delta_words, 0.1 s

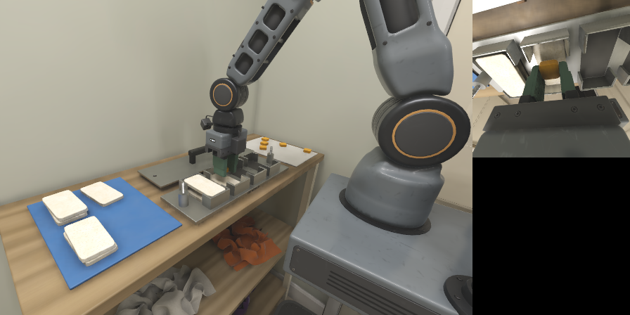R -11 248 518, 0 100 0, 66 0 75, 27. Base. Camera 1164, 3 38 92, 100 -7 0

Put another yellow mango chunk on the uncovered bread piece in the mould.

R down 15 close 1 B500500500
